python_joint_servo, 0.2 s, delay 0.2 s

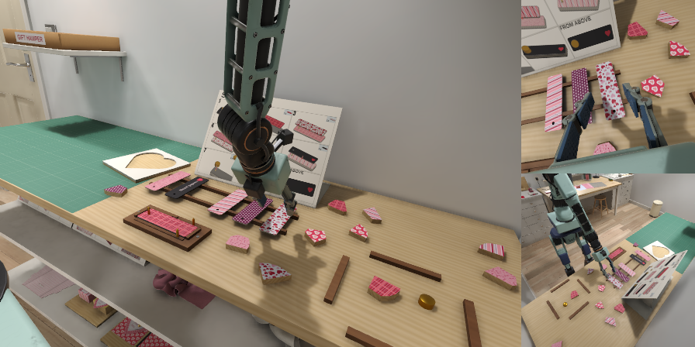R joints 17 46 22 122 14 -24 150, 595 49 74, 61 11 -78, 17 -98 0, 62. Torso joints 411. Camera 70 -263 413, 76 52 -40, 59 -80 7
arm.servo_j([0.290, 0.805, 0.383, 2.124, 0.237, -0.417, 2.609])
arm.gripper.move(0.062)
torso.move(0.411)

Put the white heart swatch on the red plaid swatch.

arm.servo_j([0.286, 0.890, 0.380, 2.073, 0.223, -0.451, 2.597])
